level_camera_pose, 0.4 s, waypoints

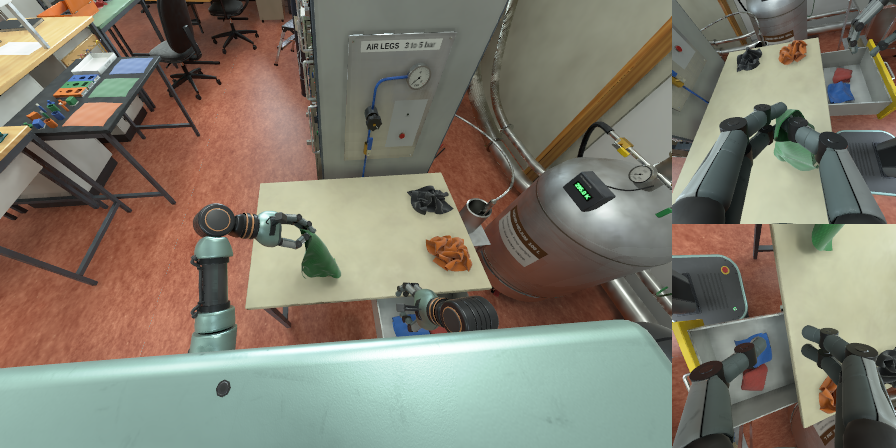R 190 664 150, -22 93 30, 3 -30 95, 39, tips 0 -29 145, 12 28 147, -12 27 147. L -76 548 312, 77 60 22, 10 24 -97, 0, tips 0 2 145, 12 -5 147, -12 -2 147. Base. Head -4 58. Camera 1641, 0 85 53, 100 0 0
R547666287478593530503470595039t500500500i500500500m500500500 L481637328577560522510524403000t500500500i500500500m500500500 B500500500 E500500

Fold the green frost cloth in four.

R547669295459588524501474597042t500498500i500502500m500502500 L480636328577560522522508403000t500477485i500521489m500519489
